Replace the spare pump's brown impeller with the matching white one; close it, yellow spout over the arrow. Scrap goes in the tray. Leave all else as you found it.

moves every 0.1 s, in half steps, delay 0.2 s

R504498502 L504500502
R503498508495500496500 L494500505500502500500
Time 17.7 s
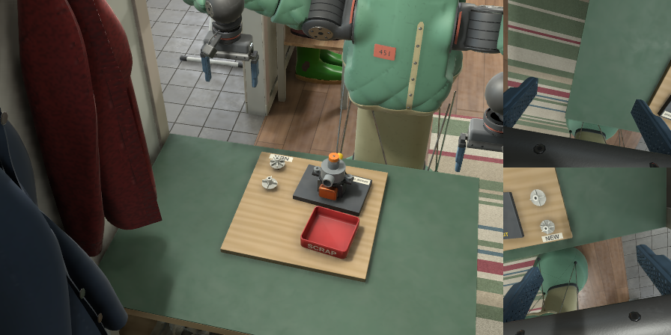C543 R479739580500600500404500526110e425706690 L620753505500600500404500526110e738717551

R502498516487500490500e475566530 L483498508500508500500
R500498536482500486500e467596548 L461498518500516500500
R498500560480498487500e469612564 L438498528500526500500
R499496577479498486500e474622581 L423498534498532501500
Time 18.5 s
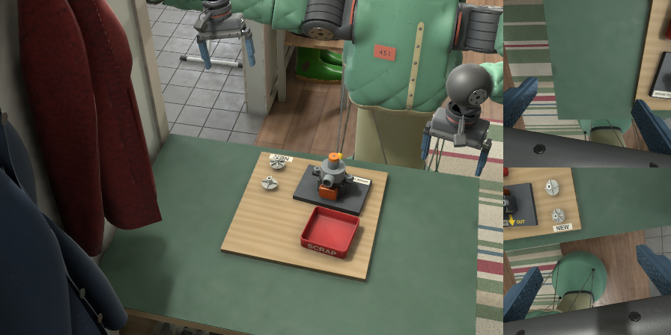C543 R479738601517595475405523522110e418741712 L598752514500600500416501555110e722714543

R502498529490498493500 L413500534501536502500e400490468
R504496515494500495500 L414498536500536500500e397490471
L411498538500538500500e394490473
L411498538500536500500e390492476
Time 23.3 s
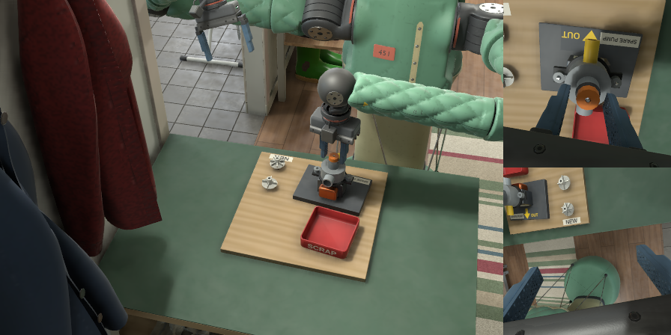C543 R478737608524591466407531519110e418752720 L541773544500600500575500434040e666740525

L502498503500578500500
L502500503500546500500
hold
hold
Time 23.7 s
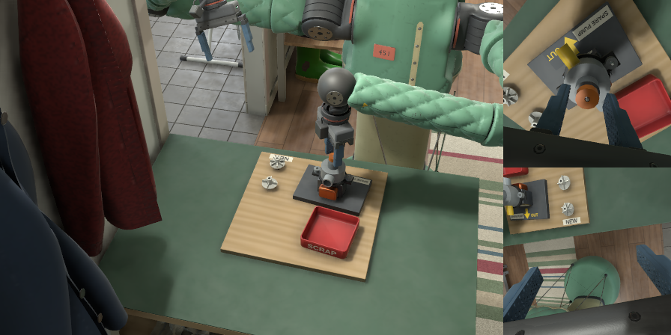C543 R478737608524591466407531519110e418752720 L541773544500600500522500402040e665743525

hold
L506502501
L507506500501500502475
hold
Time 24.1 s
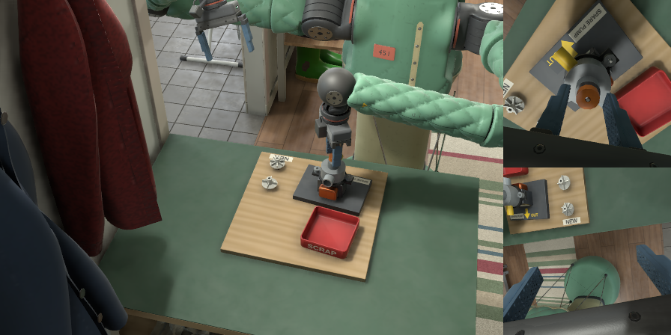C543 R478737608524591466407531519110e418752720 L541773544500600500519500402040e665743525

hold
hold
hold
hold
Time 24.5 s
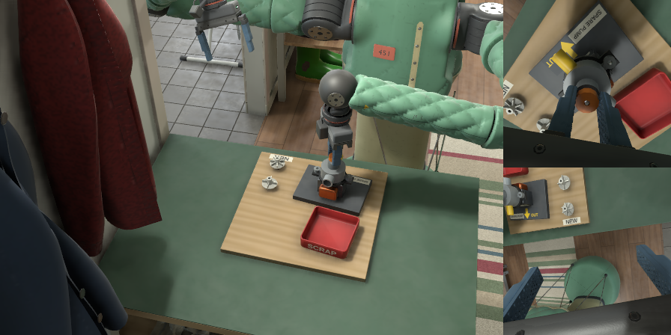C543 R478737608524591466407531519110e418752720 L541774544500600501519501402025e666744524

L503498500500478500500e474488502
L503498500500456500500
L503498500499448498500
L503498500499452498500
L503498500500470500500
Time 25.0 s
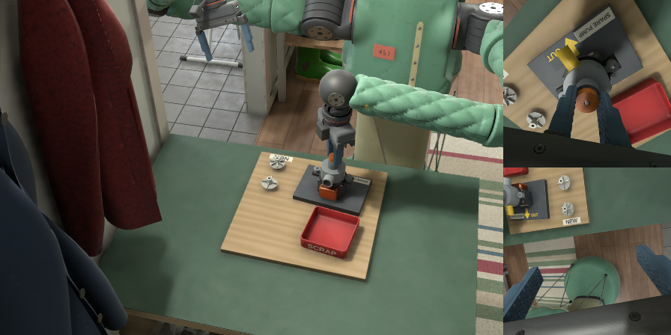C543 R479737608524591466407531519110e418752720 L541774544500600501547501412025e666742525

hold
hold
L503498500499462498500e477484503
L503498500499422498500
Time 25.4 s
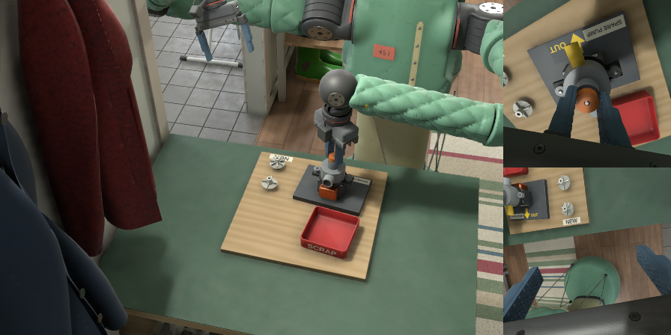C543 R478737608524591466407531519110e418752720 L541774544500600501555501416025e667742525

L503498500499400498500e480478503
L503498500499394498500
L504498499499392498500e478474504
L504498499500392500500
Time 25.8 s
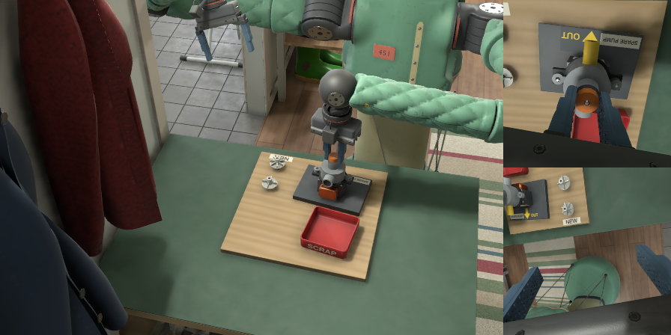C543 R479737608524591466407531519110e418752720 L541774544499600500598501478025e667738525

L504498499500392500500e479472506
L504498499502392499500
L504498499502390499500e479472506
L504498499502390499500
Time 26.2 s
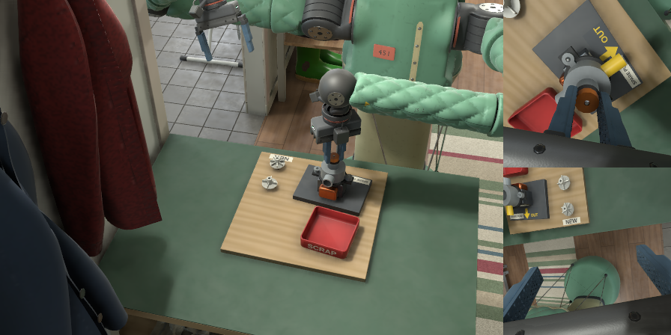C543 R478737608524591466407531519110e418752720 L541774544499600500589501546025e668732526

L506498501502392499500e478470507
L506498501502392499500
L506498501502392499500e478472507
L506498501502392499500
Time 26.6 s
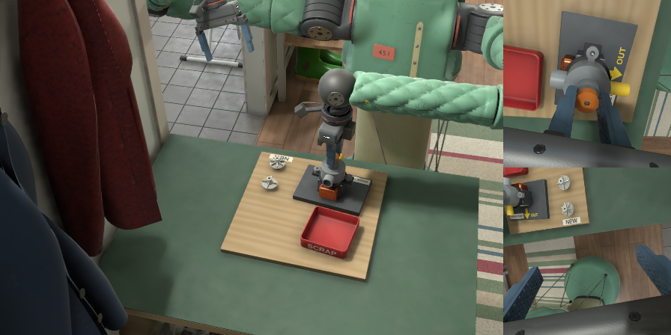C543 R478737608524591466407531519110e418752720 L541774544500600499526501597025e669726528

L506498501502392499500e480470507
L506498501503392500500
L507498502501392502500e477468510
L507498502501392502500
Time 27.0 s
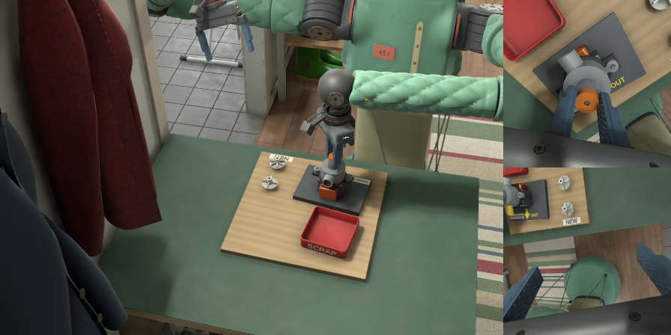C543 R478737608524591466407531519110e418752720 L541774544500600499447500585025e669719529

L507498502501390502500e477466513
L505498504501392502500
L505498504501392502500e475462514
L505498504501390502500
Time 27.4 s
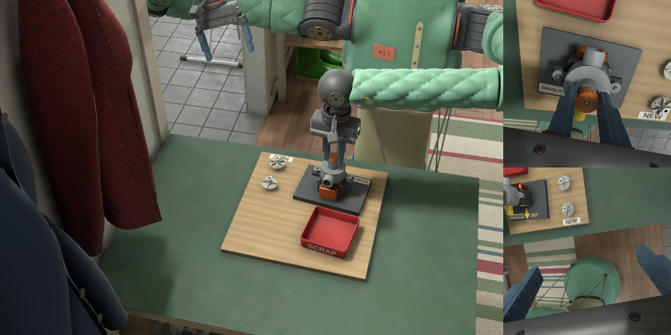C543 R478737608524591466407531519110e418752720 L541774543500600500402501521025e669711532

L504498502501392502500e472460516
L504498502500394503500
L504498502498400501500
L504498502498416501500e472466516
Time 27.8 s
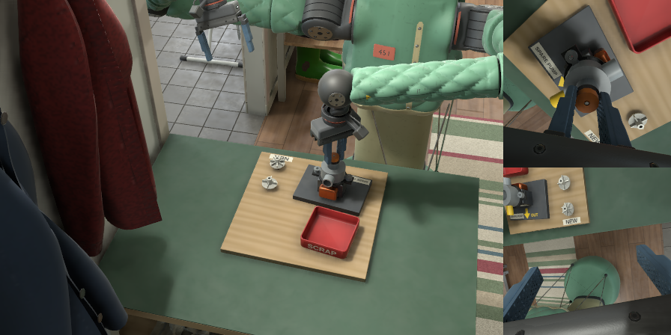C543 R479737608524591466407531519110e418752720 L541774544500600500417501444025e669702536

L504498502498450501500
L504498502498482501500
hold
hold
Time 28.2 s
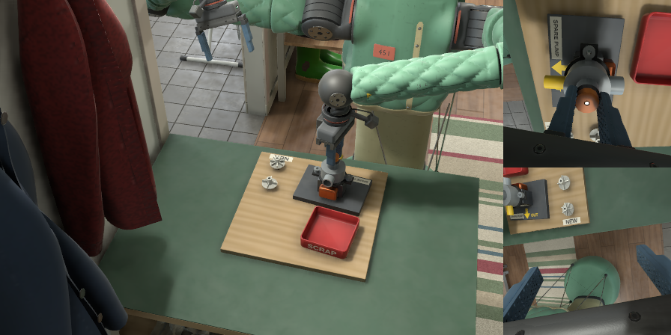C543 R478737608524591466407531519110e418752720 L541774544500600501447501415025e668698538

L504498502498500501510
hold
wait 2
L501500502500522500500
L501500502500558500500
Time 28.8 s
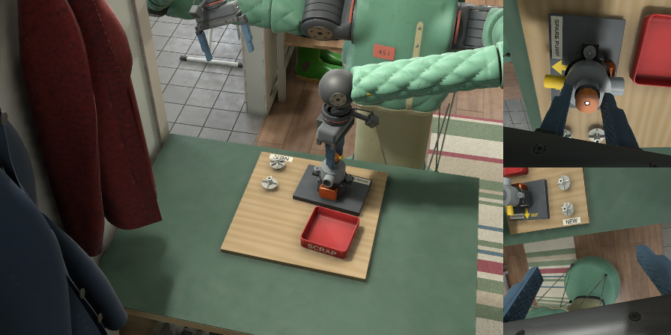C543 R479737608524591466407531519110e418752720 L542774544500600500447500415035e669697538

L501500502500586500500e477538483
L503500500500600500500
L503498500500606500500e478542481
L503500500500610500500
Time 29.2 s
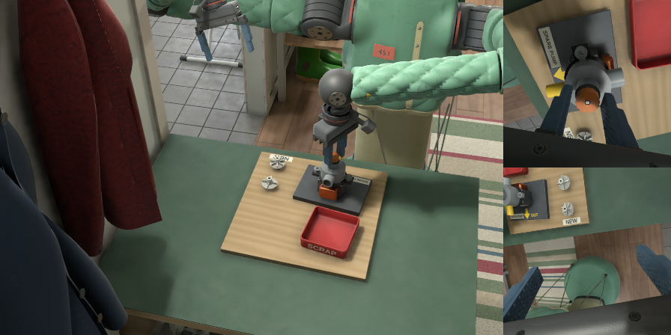C543 R478737608524591466407531519110e418752720 L541774544500600500414500448035e669704535

L502500503501608502500e475540484
L504502502500606500500
L503500500500608500500
L501500502500610500500e473538488
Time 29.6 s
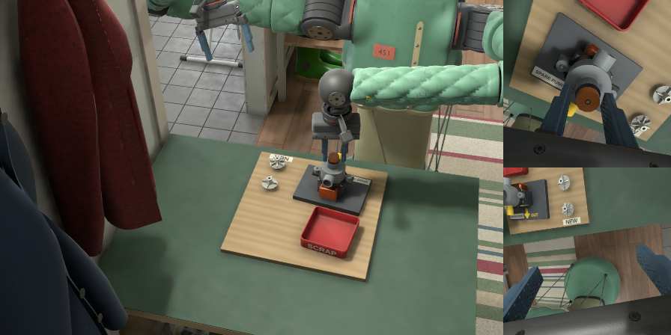C543 R478737608524591466407531519110e418752720 L541774544500600500404500526035e669713531

L501500502500608500500
L501498502500608500500e473532491
L503498500500608500500
L504498502500608500500e473534491
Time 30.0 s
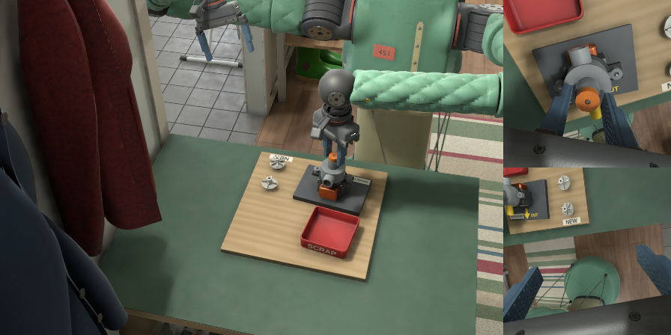C543 R478737608524591466407531519110e418752720 L541774544500600500453500588035e669721529

L504502502500608500500e474530492
L503500500500610500500
L501500502500608500500e472528494
L501498502500608500500
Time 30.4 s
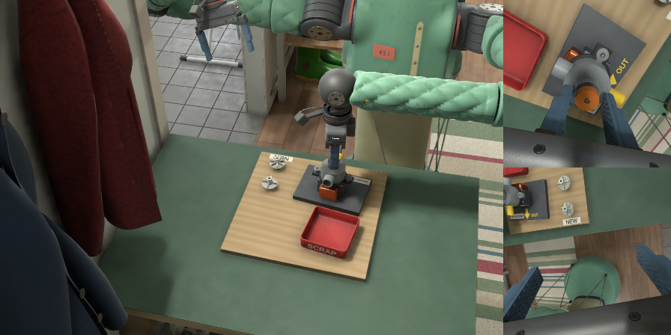C543 R479737608524591466407531519110e418752720 L541774544500600500531500595035e668728527

L503500500500608500500e475528494
L503500500500606500500
L502500503500608500500e474524495
L502500503501608502500
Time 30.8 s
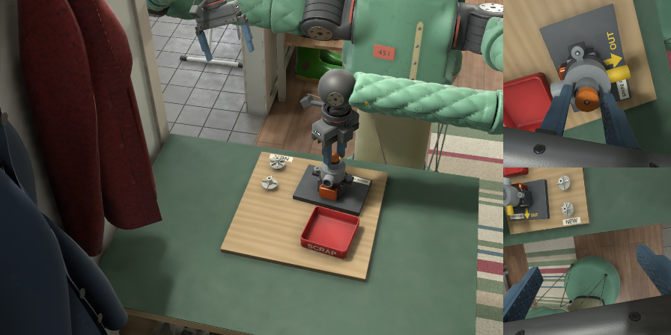C543 R478737608524591466407531519110e418752720 L541774543500600500590500543035e668733526

L503498500501606502500e475522497
L503500500500608500500
L501498502498608501500
L502500503498610501500e473520498
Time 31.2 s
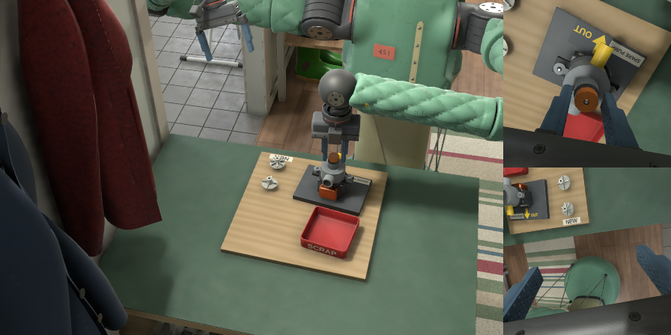C543 R479737608524591466407531519110e418752720 L541774544500600501594500465035e667738525

L504500502500604500500
L503498500500594500500
L503500500500568500500e474508500
L501500502500534500500
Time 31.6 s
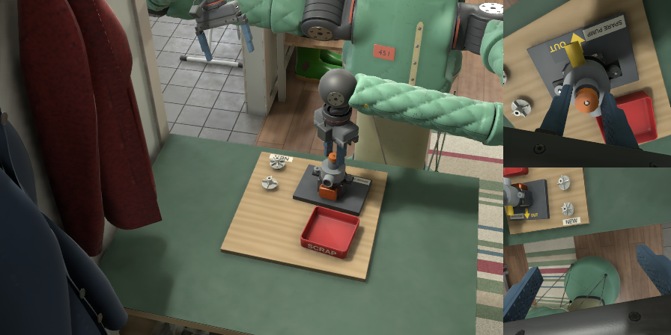C543 R478737608524591466407531519110e418752720 L541774544500600500534500406035e666743525

hold
hold
L504500502500498500483
hold
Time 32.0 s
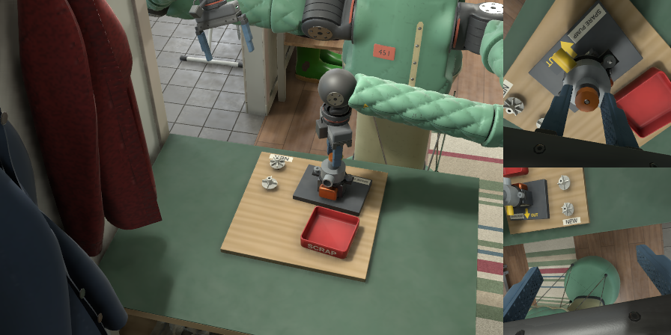C543 R479737608524591466407531519110e418752720 L541774544500600500519500402035e666743525

hold
hold
L503500500500480500500
L503500500500444500493
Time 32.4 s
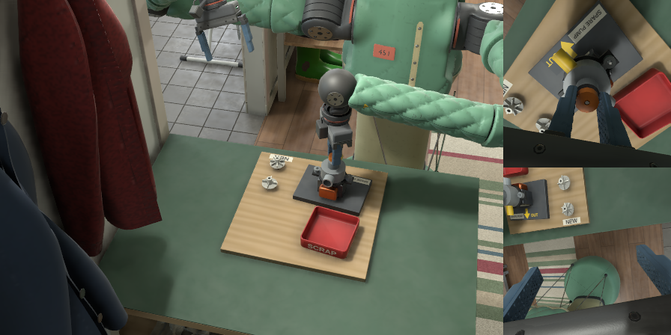C543 R478737608524591466407531519110e418752720 L541774544500600500520500402024e666743525

L503500500500414500500
L503500500500398500500e480482503
L503500500500392500500
L503500500500392500500e482478503
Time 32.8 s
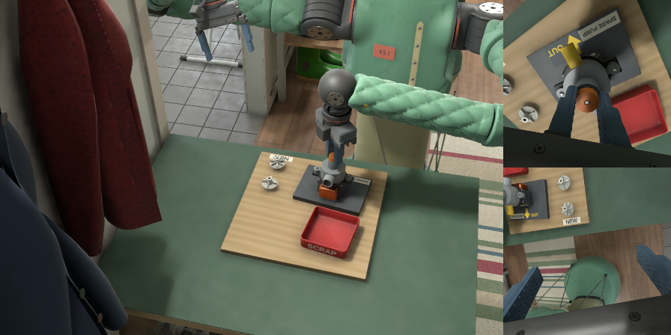C543 R479737608524591466407531519110e418752720 L541774544500600500561500421024e666741525

L503500500500394500500
L503500500500390500500e481474505
L503500500500392500500
L503500500499392498500
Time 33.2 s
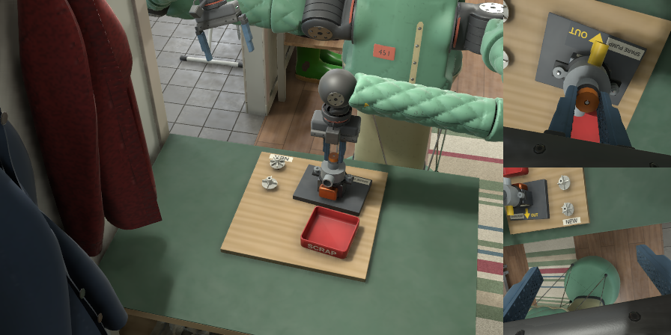C543 R479737608524591466407531519110e418752720 L541774544500600501600500490024e667736526

L504500499499390498500e479472506
L504498499500392500500
L506498501500392500500e482470506
L506500501500394500500
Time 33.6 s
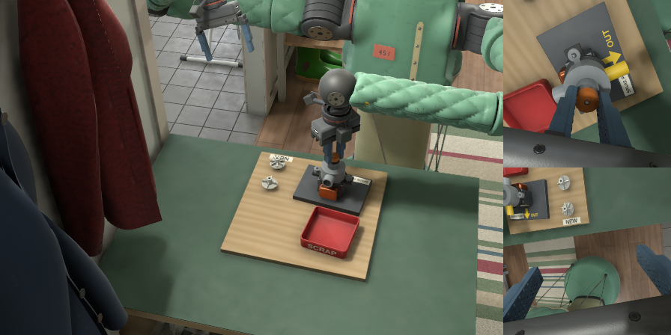C543 R478737608524591466407531519110e418752720 L541774544499600500575500566024e668730527

L506500501502392499500e478470507
L504498502502392499500
L504498502502390499500
L504498502502392499500e476470508
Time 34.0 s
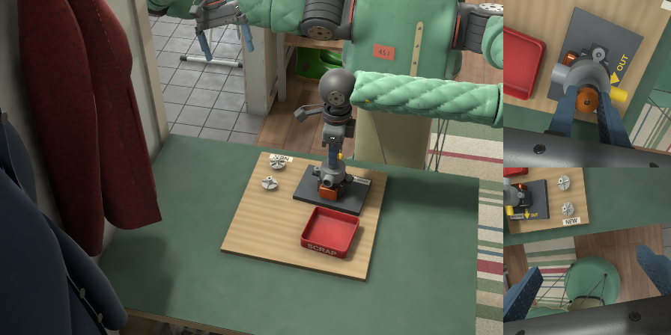C543 R478737608524591466407531519110e418752720 L541774544499600499505501600024e669724528

L504498502503392500500
L504498502503390500500e477468510
L504498502501390502500
L504498502501394502500e477464513
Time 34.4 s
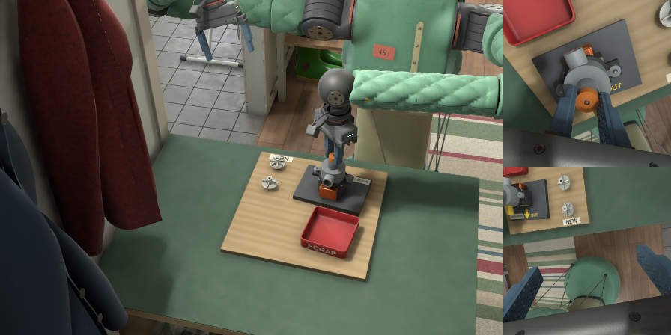C543 R479737608524591466407531519110e418752720 L541774544500600499430500572024e669717530

L504498502501392502500
L504498502501390502500
L504498502501392502500e474462515
L504498502500392500500
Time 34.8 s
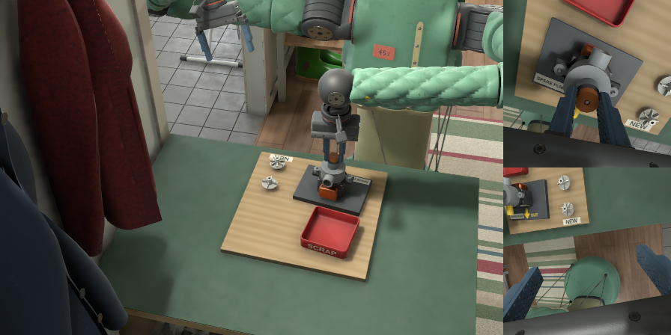C543 R478737608524591466407531519110e418752720 L541774544500600500400500500024e669709533

L504498502498398501500
L504498502498408501500e471464518
L504498502498432501500
L504498502498466501500
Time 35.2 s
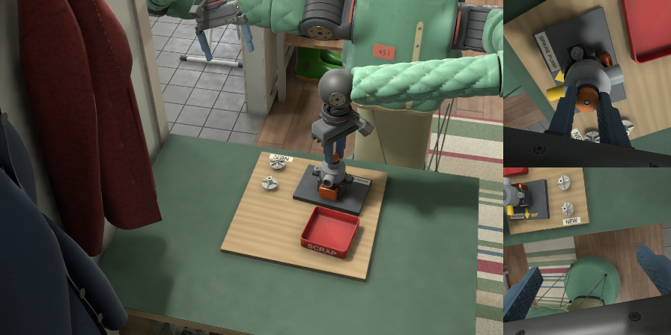C543 R478737608524591466407531519110e418752720 L541774544500600501429500430024e669700537

hold
hold
L504498502500502500511
hold
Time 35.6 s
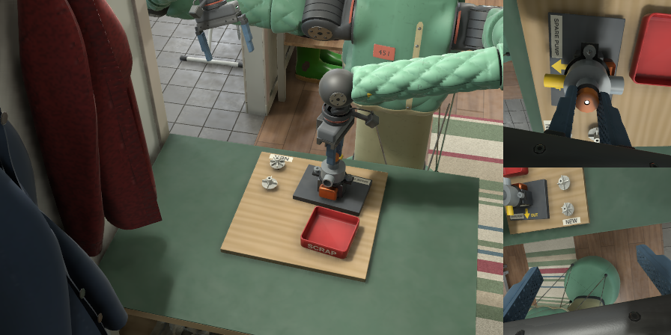C543 R478737608524591466407531519110e418752720 L541774544500600500447500415024e669699538

hold
hold
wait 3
L501500502
L501500502500506500500
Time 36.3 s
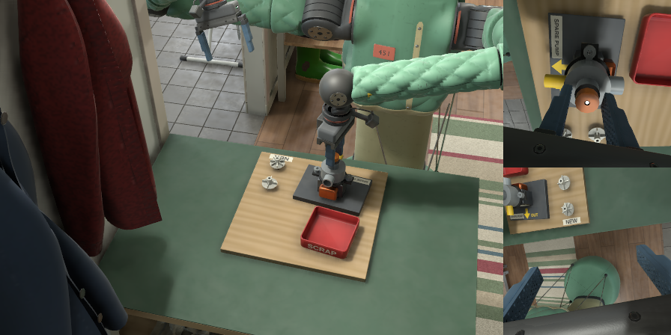C543 R479737608524591466407531519110e418752720 L542774544500600501447500415035e669699538

L501500502500538500500
L501498502498574501500e475528487
L503500500498596501500
L504498502500604500500e477540483
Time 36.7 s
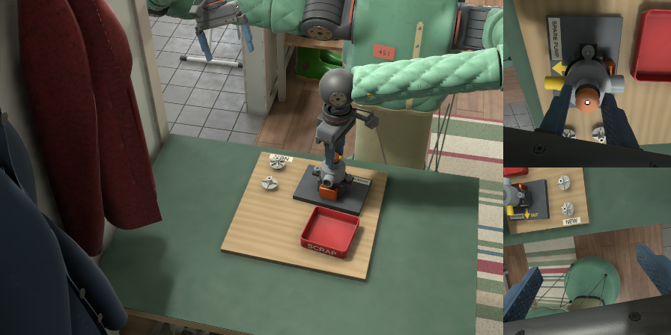C543 R478737608524591466407531519110e418752720 L541774544500600500431500428035e669702536

L503502500500608500500
L501500502500610500500
L503500500500610500500e473540485
L503498500500606500500
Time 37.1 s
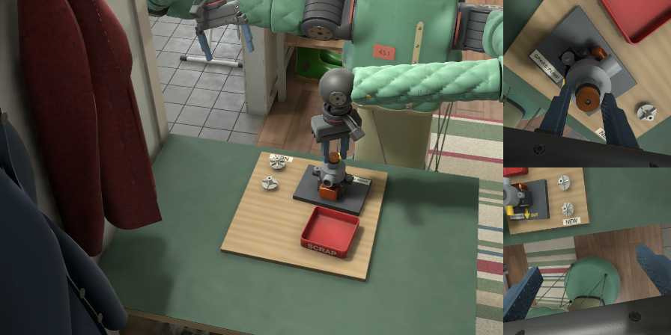C543 R478737608524591466407531519110e418752720 L541774544500600500400500497035e669711532

L504498502500606500500
L504502502500608500500e473536488
L503500500500610500500
L501498502498608501500e473532491
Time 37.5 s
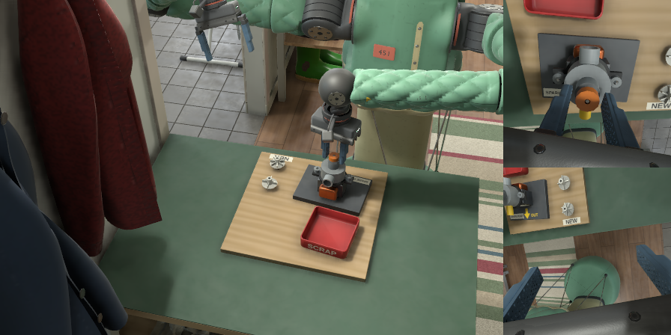C543 R479737608524591466407531519110e418752720 L541774544500600500429500570035e669719530

L501500502500610500500
L501500502500608500500e471530492
L503500500500608500500
L504500502500608500500e472528494
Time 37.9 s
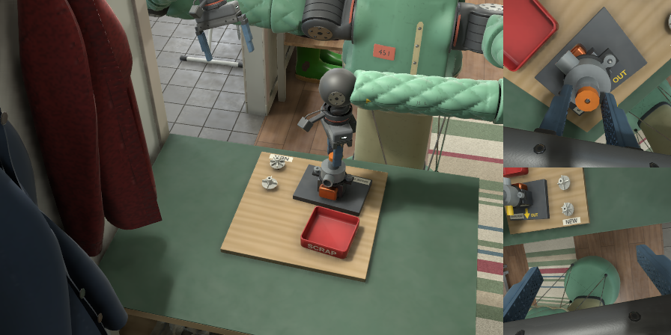C543 R479737608524591466407531519110e418752720 L541774544500600500502500600035e669726528

L504500502500608500500
L501500502498608501500e471528495
L501500502498606501500
L504498502500608500500e472522496
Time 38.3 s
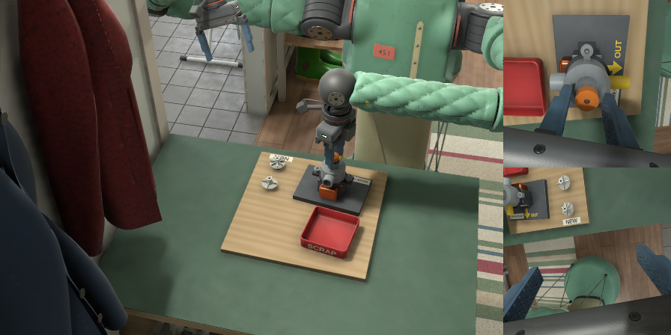C543 R479737608524591466407531519110e418752720 L541774544500600500574500568035e668732526

L503500500500608500500
L503498500500610500500e472522496
L502500503500610500500
L501498502500610500500e470520498
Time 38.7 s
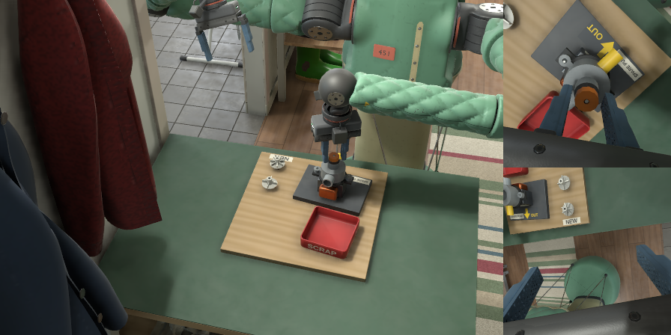C543 R479737608524591466407531519110e418752720 L541774544500600500600500495035e667737525

L503500500500608500500
L503500500500604500500e473520498
L502500503500598500500
L502498503500582500500
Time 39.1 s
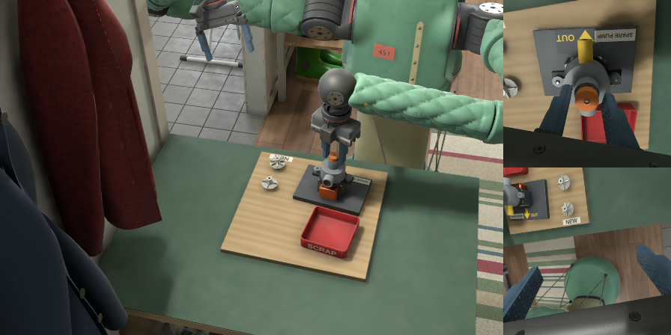C543 R478737608524591466407531519110e418752720 L541774544500600500564500423035e666742525

L502500503501550502500
L503500500501520502500
Le478494501
L501498502498498501482
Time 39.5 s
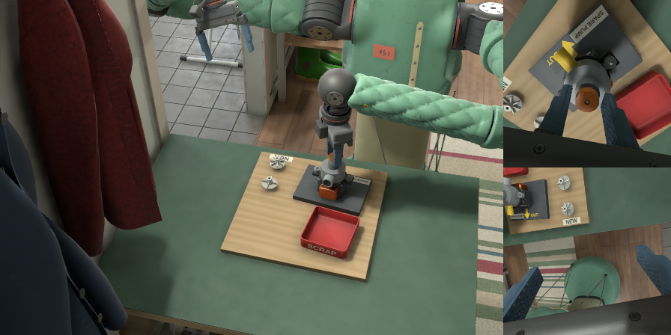C543 R478737608524591466407531519110e418752720 L541774544500600501520501402035e666744524

hold
L503500500500500500500
hold
L504500502500494500500
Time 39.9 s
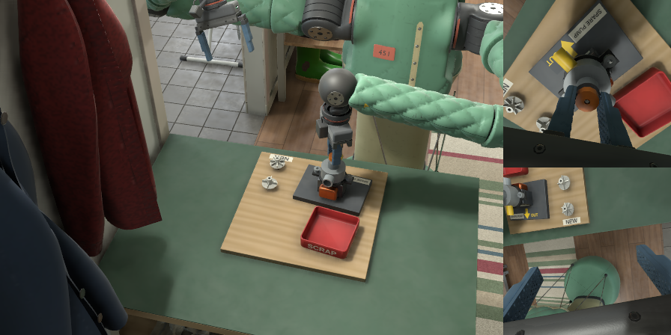C543 R478737608524591466407531519110e418752720 L541774544500600500520500402025e666743525

L504500502500462500500
L504500502500426500500
L504500502500404500500e480480503
L504500502500394500500
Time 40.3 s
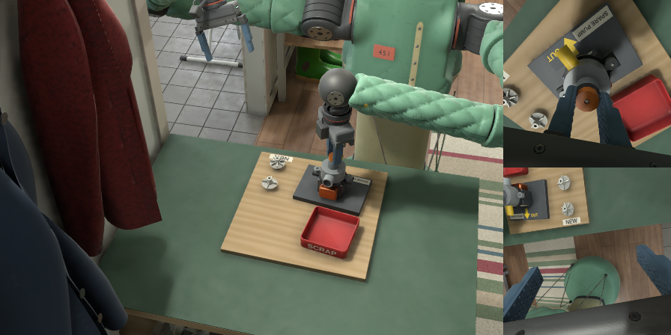C543 R478737608524591466407531519110e418752720 L541774544500600500546500411025e666743525

L504500502500392500500
L503500500500392500500e480480503
L503500500500392500500
L504500502500390500500e481474505
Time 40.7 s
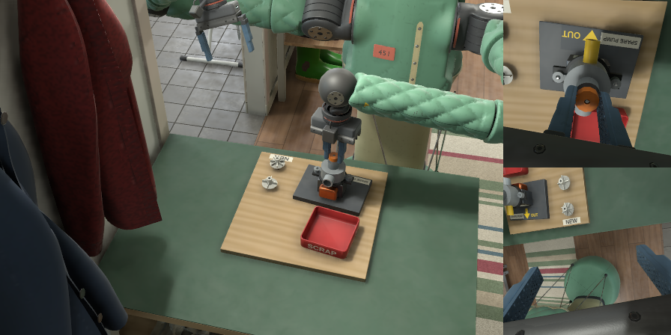C543 R479737608524591466407531519110e418752720 L541773544500600500598500479025e667738525

L503500500500390500500
L504500502500392500500e479472506
L504500502500390500500
L503498500500392500500
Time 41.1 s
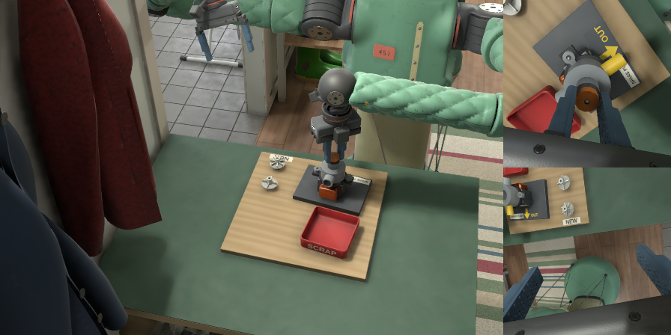C543 R478737608524591466407531519110e418752720 L541773544500600500582500557025e668732526

L503498500500390500500e479474506
L503498500500392500500
L503498500500392500500e478470507
L503498500500394500500
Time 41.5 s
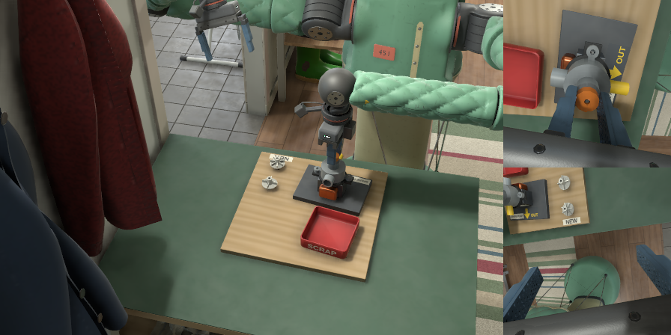C543 R479737608524591466407531519110e418752720 L541773544500600500515500599025e668727527

L503498500500390500500e479466509
L503498500500392500500
L503498500500390500500e480466510
L503498500500394500500
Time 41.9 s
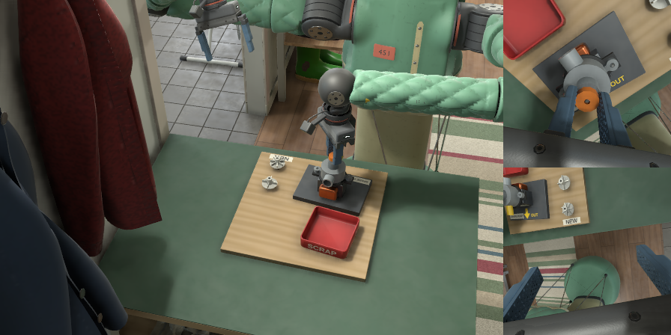C543 R478737608524591466407531519110e418752720 L541773544500600500446500584025e669720529

L503498500500392500500e477464513
L503498500500392500500
L503498500500392500500e475462514
L503498500500394500500
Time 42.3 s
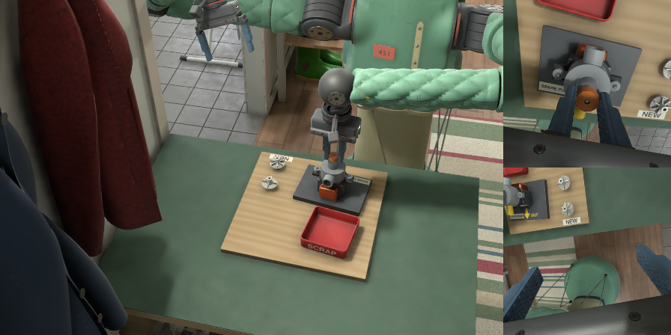C543 R478737608524591466407531519110e418752720 L541773544500600500400500509025e669712532

L503498500500392500500e472460516
L503498500500392500500
L503498500500404500500
L503498500500418500500e469466516
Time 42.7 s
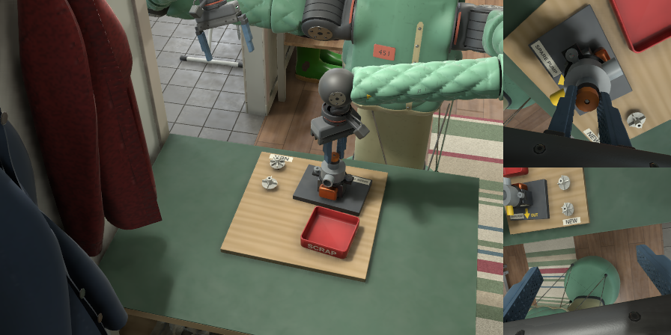C543 R478737608524591466407531519110e418752720 L541773544500600500418500442025e669704535

L503494500500450500500
L503492500500482500500
hold
hold
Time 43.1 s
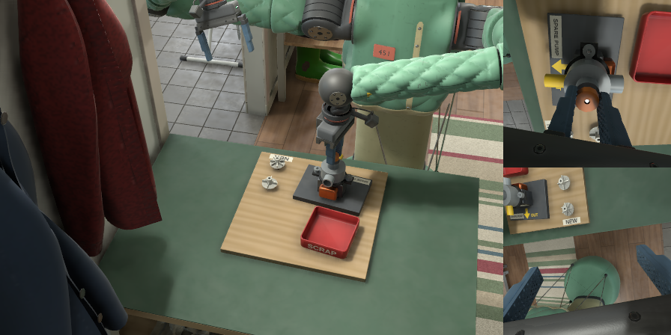C543 R478737608524591466407531519110e418752720 L541773544500600500447500416025e669699538

L504498502500500500500
hold
hold
hold
L504500502500500500500
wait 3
L504500502500502500510
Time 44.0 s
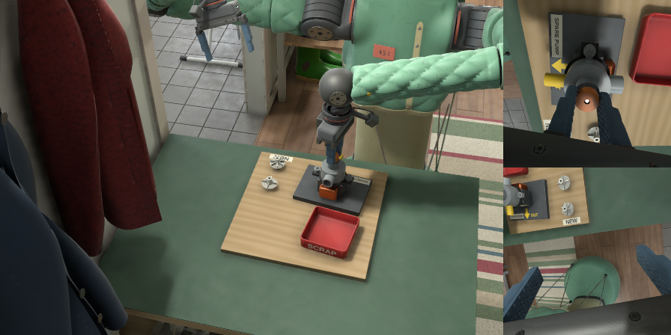C543 R478737608524591466407531519110e418752720 L541773544500600500447500415025e669698538

hold
hold
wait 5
L501498502
L501496502500526500500
